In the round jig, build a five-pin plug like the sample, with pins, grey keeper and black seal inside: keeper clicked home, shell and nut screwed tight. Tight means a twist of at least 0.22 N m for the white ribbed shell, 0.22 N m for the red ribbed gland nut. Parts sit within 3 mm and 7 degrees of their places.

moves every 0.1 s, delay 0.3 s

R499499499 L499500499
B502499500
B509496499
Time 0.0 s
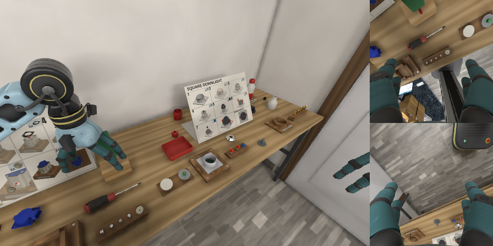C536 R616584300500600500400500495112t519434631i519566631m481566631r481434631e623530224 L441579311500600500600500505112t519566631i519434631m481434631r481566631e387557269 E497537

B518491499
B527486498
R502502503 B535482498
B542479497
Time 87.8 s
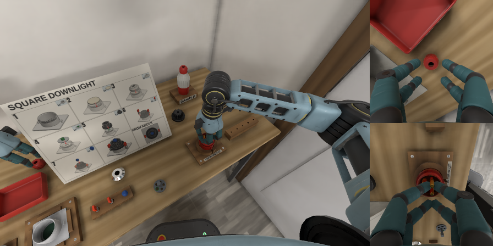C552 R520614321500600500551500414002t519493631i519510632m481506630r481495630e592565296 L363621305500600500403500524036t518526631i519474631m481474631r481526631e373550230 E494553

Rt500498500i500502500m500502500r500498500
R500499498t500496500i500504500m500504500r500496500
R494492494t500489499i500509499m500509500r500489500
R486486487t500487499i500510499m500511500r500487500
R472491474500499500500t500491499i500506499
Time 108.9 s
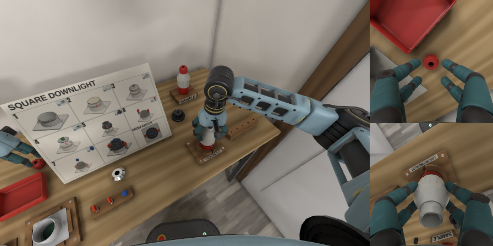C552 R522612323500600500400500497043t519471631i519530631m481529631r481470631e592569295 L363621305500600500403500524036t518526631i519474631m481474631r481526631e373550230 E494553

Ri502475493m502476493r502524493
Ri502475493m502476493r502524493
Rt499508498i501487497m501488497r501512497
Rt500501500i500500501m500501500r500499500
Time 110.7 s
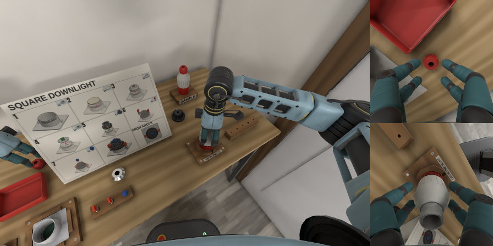C552 R522613323500600500499500400059t518462631i519537631m481537631r481463631e593564296 L363621305500600500403500524036t518526631i519474631m481474631r481526631e372550230 E494553

R501500499500431500500
R501500500500431501500
R501499500500432501500
R501499499500432501500
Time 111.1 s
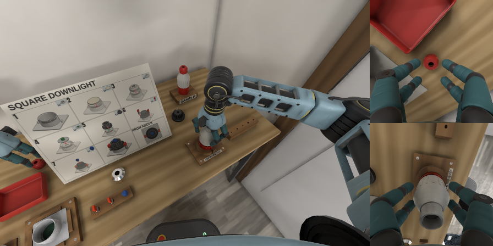C552 R522613323501600500571499430059t518462631i519537631m481537631r481463631e593562296 L363621305500600500403500524036t518526631i519474631m481474631r481526631e373550230 E494553

R501499499500431500500
R501500499500431500500
R501500499500431500500
R501500499500431500500
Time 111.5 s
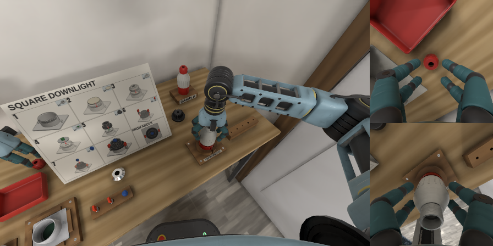C552 R522613323500600500600500503059t518462631i519537631m481537631r481463631e593561296 L363621305500600500403500524036t518526631i519474631m481474631r481526631e373550230 E494553

R501499499500431500500e501493501
R501499500500431501500
R501499500500432501500
R501500499500432500500
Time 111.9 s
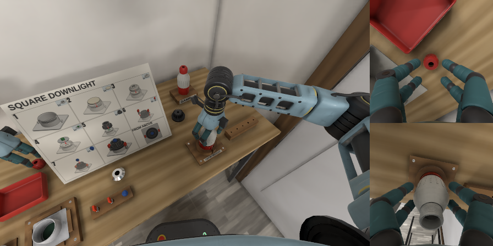C552 R522613323500600500567500574059t518462631i519537631m481537631r481463631e593560297 L363621305500600500403500524036t518526631i519474631m481474631r481526631e373550230 E494553

R501499499500431500500
R501499499500431500500
R501500499500435500500
R501500499500441500500
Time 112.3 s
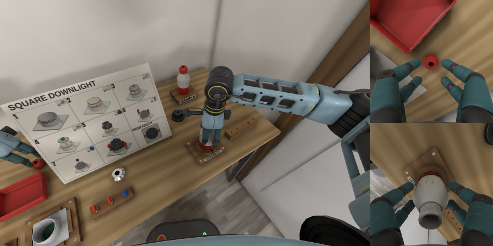C552 R522613323500600500493500600059t518462631i519537631m481537631r481463631e594558297 L363621305500600500403500524036t518526631i519474631m481474631r481526631e373550230 E494553

R501500499500456500500
R501499500500474500500
hold
hold
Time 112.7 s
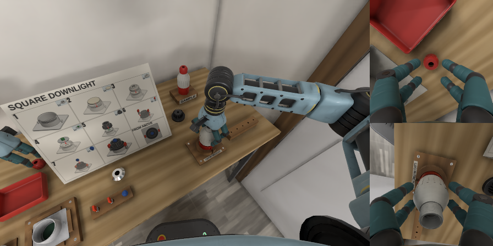C552 R522613323500600500426500567059t518462631i519537631m481537631r481463631e594557297 L363621305500600500403500524036t518526631i519474631m481474631r481526631e373550230 E494553

R501500499
hold
hold
hold
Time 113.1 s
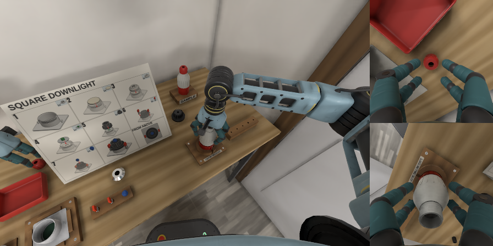C552 R522613323500600500412500548059t518462631i519537631m481537631r481463631e594556297 L363621305500600500403500524036t518526631i519474631m481474631r481526631e373550230 E494553

Rt500505500i500495500m500495500r500505500
hold
Rt500505500i500495500m500495500r500505500
R501499499500503500500t500505500i500495500m500495500r500505500
R501499499500516500500t500505500i500495500m500495500r500505500
R501500499500531500500t500499500i500495500m500495500r500505500
R501500499500548500500t500505500i500491499m500491499r500508499
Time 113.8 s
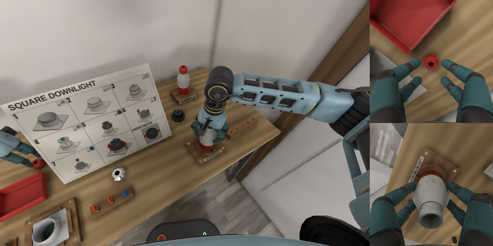C552 R522613323500600500413500548050t518467631i519533631m481533631r481467631e594557297 L363621305500600500403500524036t518526631i519474631m481474631r481526631e373550230 E494553

R501500499500559500500t500512498i500482496m500482496r500517496
R501500499500566500500t500518496i500476493m500475493r500525493e500501500
R501500499500568500500
R501500499500569500500
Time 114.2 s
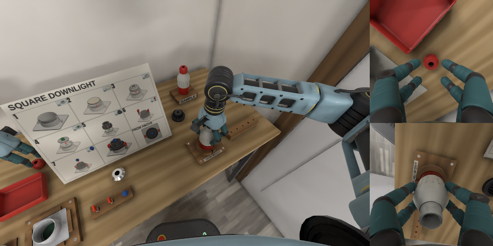C552 R522612323500600500437500578046t518468631i519530631m481530631r481469631e594557297 L363621305500600500403500524036t518526631i519474631m481474631r481526631e373550230 E494553

R501500499500569500500i500476493
R501500499501569500500
R501500499501569500500
R500500499500569500500
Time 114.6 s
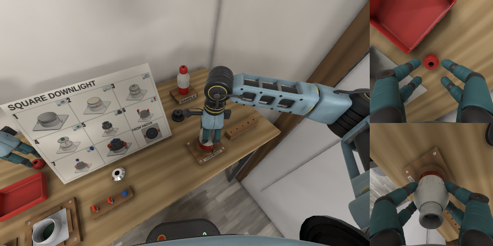C552 R522613323500600499511501599043t519470631i519529631m481529631r481471631e594558297 L363621305500600500403500524036t518526631i519474631m481474631r481526631e372550230 E494553

R501500500500569500500
R501500500500569500500
R501500500501569500500
R501501499501569500500
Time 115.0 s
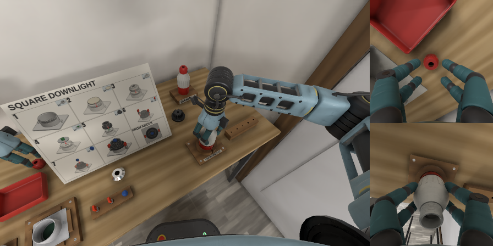C552 R522613323500600499579500561043t519470631i519529631m481529631r481471631e594559297 L363621305500600500403500524036t518526631i519474631m481474631r481526631e372550230 E494553

R501501499501569500500
R501501500500569500500e499502500
R501501500500568500500
R501501500500568500500
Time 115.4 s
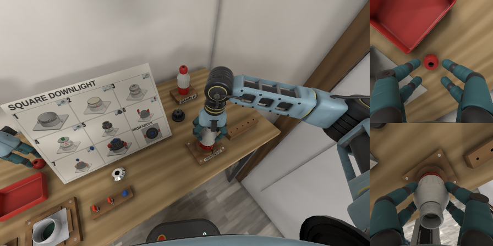C552 R522613323500600500599500485043t519470631i519529631m481529631r481471631e594561297 L363621305500600500403500524036t518526631i519474631m481474631r481526631e373550230 E494553

R501501500500569500500
R501501500500569500500
R501501500500569500500
R501501500500569500500
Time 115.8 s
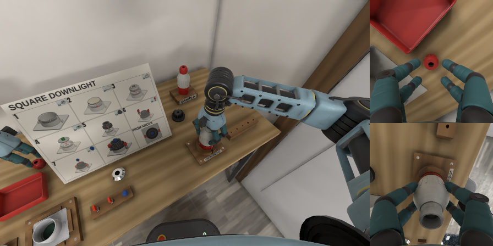C552 R522613323500600500558500418043t519471630i519529631m481529631r481471631e593562296 L363621305500600500403500524036t518526631i519474631m481474631r481526631e373550230 E494553

R501501500500569500500
R501501499500569500500
R501501499500569499500
R501501499500569499500
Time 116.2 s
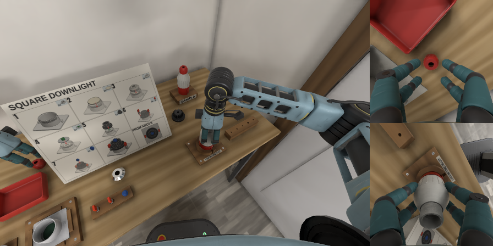C552 R522613323500600500481500402043t519471630i519529631m481529631r481471631e593565296 L363621305500600500403500524036t518526631i519474631m481474631r481526631e373550230 E494553

R501501500500568500500
R501501499500562500500
R501501499500553500500
R501501499500535500500
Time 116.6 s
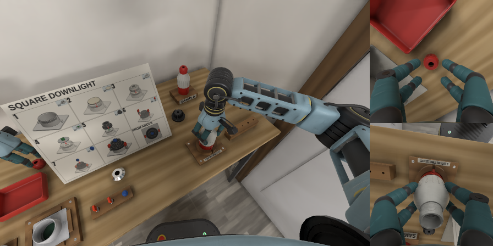C552 R522613323500600500416500446043t519471630i519529631m481529631r481471631e592567295 L363621305500600500403500524036t518526631i519474631m481474631r481526631e373550230 E494553

hold
hold
hold
hold
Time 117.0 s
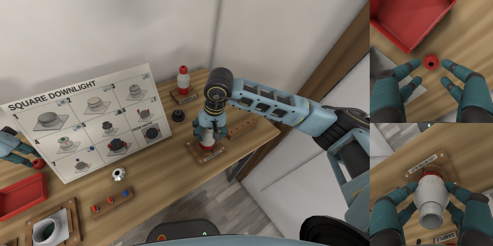C552 R522613323500600500400500499043t519471630i519529631m481529631r481471631e592569295 L363621305500600500403500524036t518526631i519474631m481474631r481526631e373550230 E494553

Rt500511498i500482495m500482495r500518495
R501501499500497500500t500504499i500494499m500494499r500506499
R501501499500484500500t500499500i500501500m500501500r500499500e500495502
R501501499500469500500t500497500i500503500m500503500r500497500
R501501499500453500500t500495500i500505500m500505500r500495500
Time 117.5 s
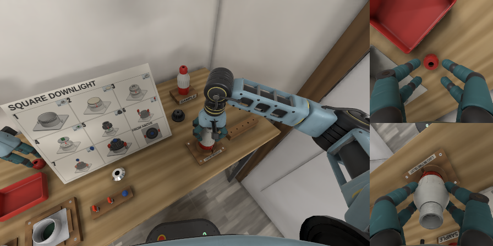C552 R522613323500600500400500502043t519470630i519529631m481529631r481471631e592570295 L363621305500600500403500524036t518526631i519474631m481474631r481526631e373550230 E494553

R501500499500442500500t500493500i500507500m500507500r500493500
R501500499500436500500t499494500i500506500m500507500
R501499499500434500500t499497500i500503500m500504500r500497500
R501499500500434500500m500501500
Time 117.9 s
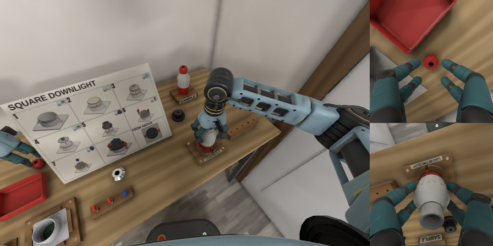C552 R522613323500600500406500466051t519466630i519534631m481533631r481467631e592568295 L363621305500600500403500524036t518526631i519474631m481474631r481526631e373550230 E494553

R501499499500434500500t500501501
R501499499500434500500
R501499499500434500500
R501500499500434500500
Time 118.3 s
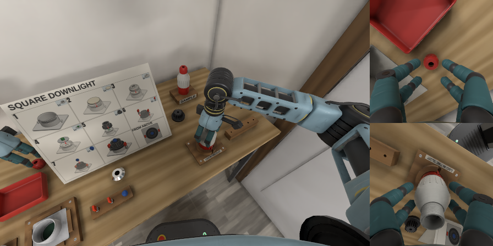C552 R522613323500600500456500410059t518462631i519538631m481538631r481463631e593566296 L363621305500600500403500524036t518526631i519474631m481474631r481526631e373550230 E494553

R501500499500434500500
R501499500500434500500
R501499499500434500500
R501499499500434500500
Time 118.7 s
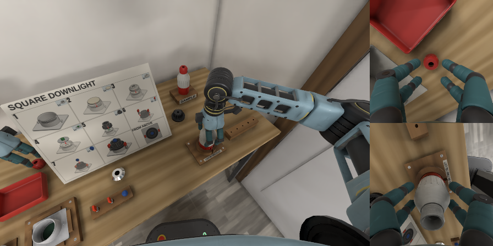C552 R522613323500600500531500405059t518463631i519538631m481537631r481463631e593564296 L363621305500600500403500524036t518526631i519474631m481474631r481526631e372550230 E494553

R501499499500434501500
R501499499500434501500
R501500499500434501500
R501500499500434500500
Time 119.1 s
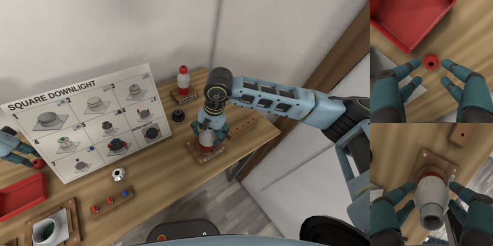C552 R522613323501600500589499454058t518463631i519538631m481537631r481463631e593562296 L363621305500600500403500524036t518526631i519474631m481474631r481526631e373550230 E494553

R501500499500434500500e500491502
R501499499500434500500
R501499500500434500500
R501499500500434501500
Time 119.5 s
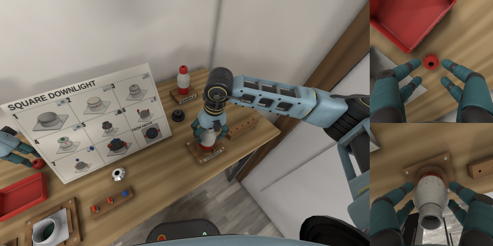C552 R522613323500600500596500529058t518463631i519538631m481537631r481463631e593561296 L363621305500600500403500524036t518526631i519474631m481474631r481526631e372550230 E494553

R501500499500434501500
R501500499500434500500
R501499499500435500500
R501499499500440500500
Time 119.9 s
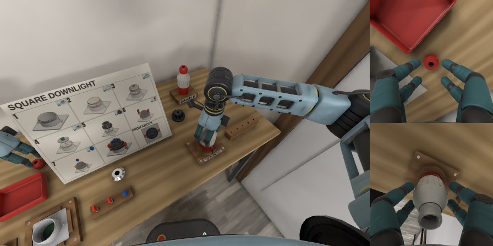C552 R522613323500600500548500588058t518463631i519538631m481537631r481463631e594558297 L363621305500600500403500524036t518526631i519474631m481474631r481526631e373550230 E494553

R501499499500449500500
R501500499500466500500
hold
hold
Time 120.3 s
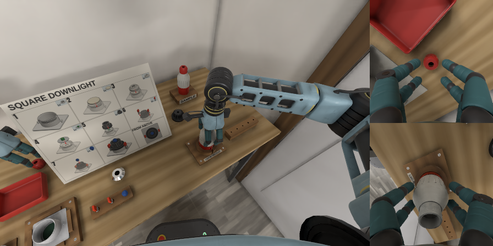C552 R522613323500600500476500597058t518463631i519538631m481537631r481463631e594557297 L363621305500600500403500524036t518526631i519474631m481474631r481526631e373550230 E494553

hold
hold
Rt500505500i500494500m500495500r500505500
Ri500490500
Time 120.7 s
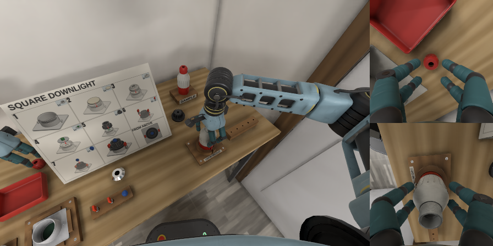C552 R522613323500600500456500590058t518463631i519538631m481537631r481463631e594557297 L363621305500600500403500524036t518526631i519474631m481474631r481526631e373550230 E494553

Ri500495500m500495500r500505500
R501499500500503500500t500505500i500495500m500495500r500505500
R501500500500515500500t500501500i500499500m500495500r500505500
R501500500500530500500m500498500r500501500
R501500499500546500500t500506498i500489498m500491498r500509498
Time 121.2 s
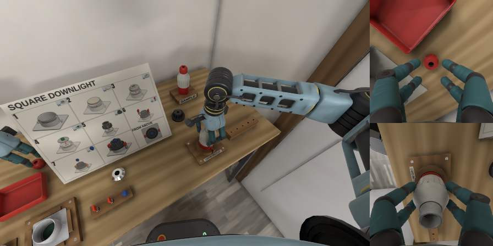C552 R522613323500600500456500590049t518467632i519532631m481533631r481467631e594557297 L363621305500600500403500524036t518526631i519474631m481474631r481526631e373550230 E494553

R501500499500557500500t500514497i500479495m500482496r500518496
R501500499500563500500t500518495i500473492m500476493r500526493
R501500499501565500500
R501500499501565500500r500524493
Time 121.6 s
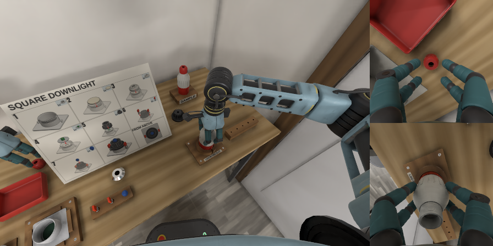C552 R522613323500600500491500600046t518469631i519531631m481530631r481469631e594558297 L363621305500600500403500524036t518526631i519474631m481474631r481526631e372550230 E494553

R500500499501566500500
R500500499500566500500m500477493
R500500499500566501500e499502500
R501500499501566501500
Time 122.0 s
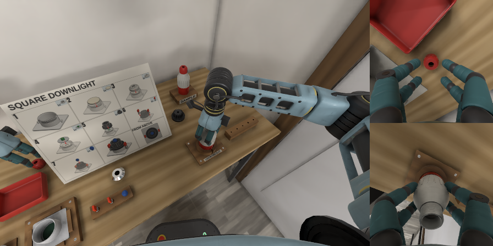C552 R522613323501600500562500579043t519470630i519530631m481529631r481471631e593559297 L363621305500600500403500524036t518526631i519474631m481474631r481526631e372550230 E494553

R501500499501566500500
R501500499500566500500
R501500500500565500500
R501500500500565500500
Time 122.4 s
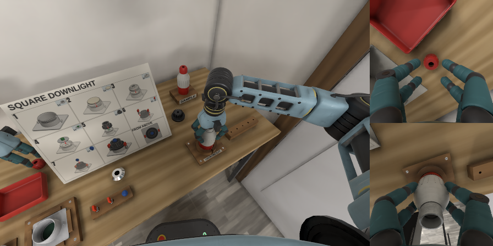C552 R522613323500600500599500513043t519470630i519530631m481529631r481471631e593560297 L363621305500600500403500524036t518526631i519474631m481474631r481526631e372550230 E494553

R501500500500566500500
R501500499500566500500
R501500499501566500500
R501500499501566500500
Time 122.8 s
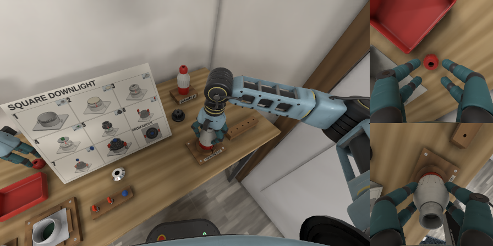C552 R522614323500600499581500441043t519470630i519530631m481529631r481471631e593562296 L363621305500600500403500524036t518526631i519474631m481474631r481526631e373550230 E494553

R501500499500566500500
R501500499500566500500
R501501499500564500500
R501500499500559500500e498503500
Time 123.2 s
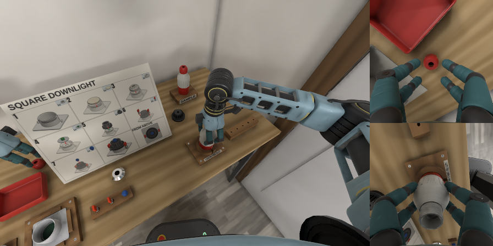C552 R522614323500600500516500401043t519470630i519530631m481529631r481471631e593564296 L363621305500600500403500524036t518526631i519474631m481474631r481526631e373550230 E494553

R501500499500550500500
R501500499500534500500
hold
hold
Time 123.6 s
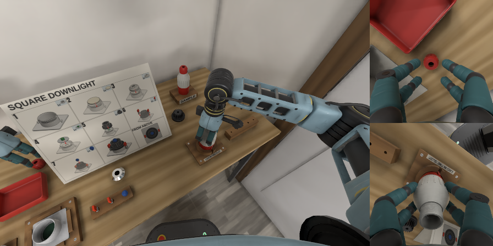C552 R522614323500600500447500415043t519470630i519530631m481529631r481471631e593566295 L363621305500600500403500524036t518526631i519474631m481474631r481526631e372550230 E494553

hold
hold
R501500499500510500500
R501500499500517500500
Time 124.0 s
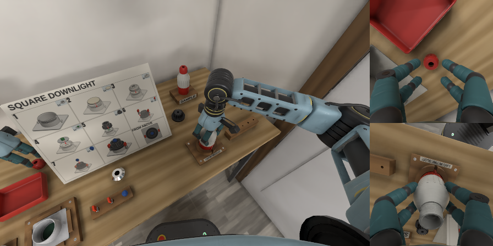C552 R522614323500600500430500429043t519470630i519530631m481529631r481471631e593566295 L363621304500600500403500524036t518526631i519474631m481474631r481526631e372550230 E494553

R500500499500517500500
hold
hold
R501500499
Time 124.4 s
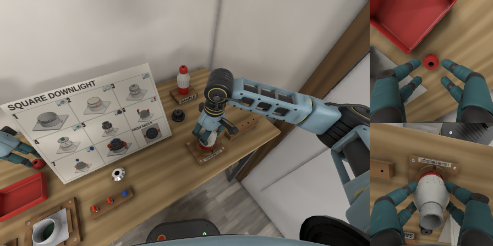C552 R522614323500600500423500436043t519470630i519529631m481529631r481471631e593567295 L363621304500600500403500524036t518526631i519474631m481474631r481526631e372550230 E494553

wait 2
L501502499500488500500t500498499i500504499m500504499r500496499
L501506500500475500500t500494499i500509498m500510498r500491498
L502510500500460500500t500498499i500503499m500504499r500496499
L502513500500453500500t500501501i500499501m500498501r500502501
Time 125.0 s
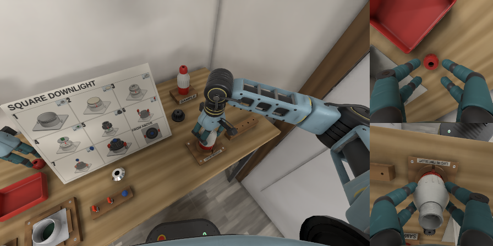C552 R522614323500600500421500439044t518469630i519529631m481529631r481471631e593567295 L363621304500600500403500524036t518526631i519474631m481474631r481526631e372550230 E494553

L501516499500458500500m500495501
L501520499500469500500r500504501
L501522499500482500500
L501521500
